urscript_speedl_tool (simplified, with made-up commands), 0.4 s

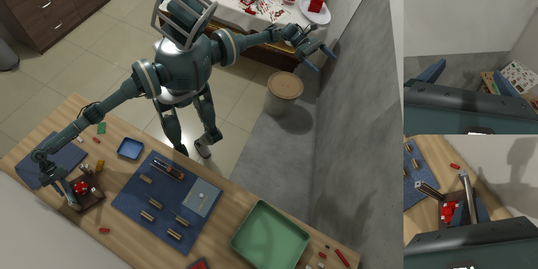R -640 1198 346, 41 70 -59, -82 -1 -57, 25. L 522 785 773, 62 13 -77, -78 -1 -63, 110. Base. Camera 1308, 1 88 48, 100 -1 0

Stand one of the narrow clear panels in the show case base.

right: speedl(in_tool([0.019, -0.002, -0.016, 0.00, 0.00, 0.00]), a=5)
right: rq_move(189)
left: speedl(in_tool([0.000, 0.000, 0.000, 0.00, 0.00, 0.00]), a=5)
left: rq_move(0)
set_base([0.000, 0.000, 0.000])
